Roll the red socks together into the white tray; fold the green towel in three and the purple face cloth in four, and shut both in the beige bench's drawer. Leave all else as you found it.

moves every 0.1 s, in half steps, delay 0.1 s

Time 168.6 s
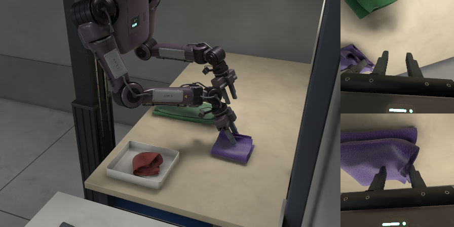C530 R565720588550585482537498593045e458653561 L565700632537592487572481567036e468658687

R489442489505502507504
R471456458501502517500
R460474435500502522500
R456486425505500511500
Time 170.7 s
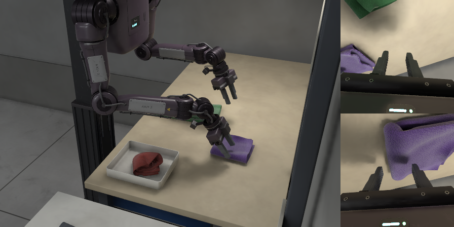C530 R556719564552585495536483592060e438658560 L565700632537592487572481567036e468658687

R498522501
hold
R498502501
R497500499501500502460
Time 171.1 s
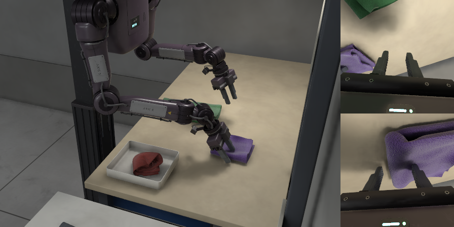C530 R556724564552585495536483592060e439658560 L565700632537592487572481567036e468658687

R497500499501500502460
R498500501500502500460
hold
R497500499500500500460
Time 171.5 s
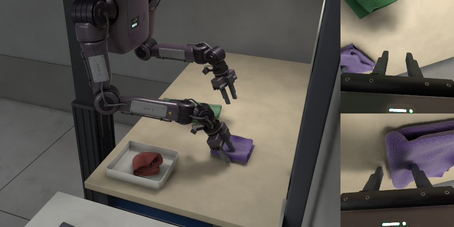C530 R556724564552585496536483592056e439658560 L565700632537592487572481567036e468658687

R497500499500500500490
R497502499500500500490
R497502499500500500490
R497502499500500500490
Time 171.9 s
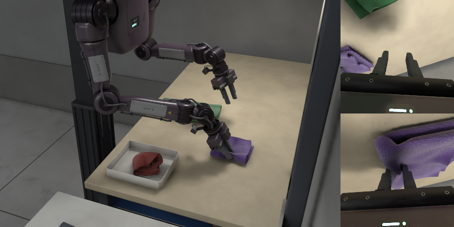C530 R556724564552585496536482591021e439658560 L565700632537592487572481567036e468658687

R498502501498500501490
R498500501498500501490
R497502499500500500491
R497502499500498500490
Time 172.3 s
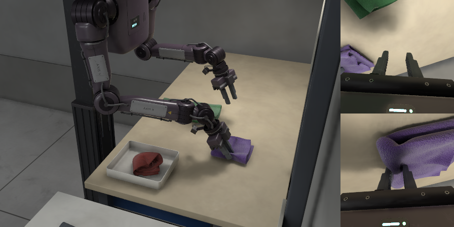C530 R556724564552585495537483591022e439658560 L565700632537592487572481567036e468658687

R496502500500500500490
R497502499500500500490
R497502499501500502491
R497502499499500503493
